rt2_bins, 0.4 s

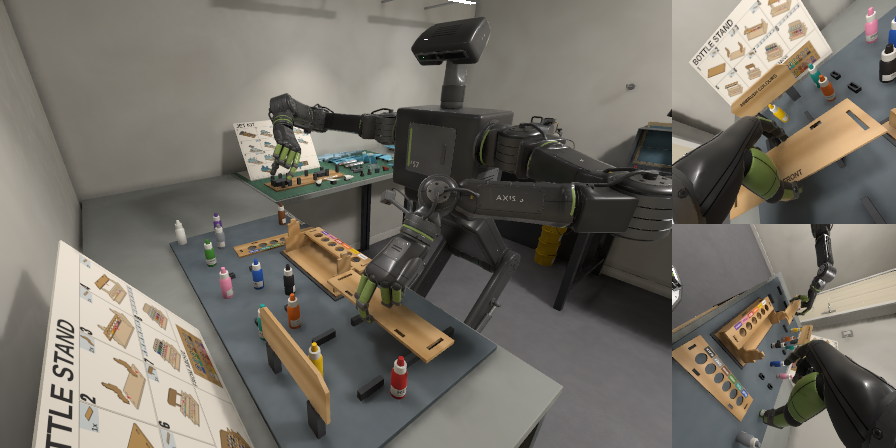R 449 -246 1022, 49 3 -87, -4 100 2, 52, tips 15 2 125, 15 92 126, 6 44 74, -10 40 66, -21 39 60. L 508 253 896, 1 0 -100, -100 -1 -1, 61, tips 15 -8 124, 24 -84 125, 6 -85 125, -10 -41 58, -22 -41 53. Base. Camera 850 588 1283, -53 -74 -42, -81 59 -1

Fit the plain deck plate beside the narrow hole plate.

0 128 128 128 128 128 128 117 128 128 128 128 128 128 128 128 128 128 128 128 128 128 128 126 80 174 128 128 128 130 128 128 128 128 128 128 128 128 128 128 127 127 128 128 128 128 128 128
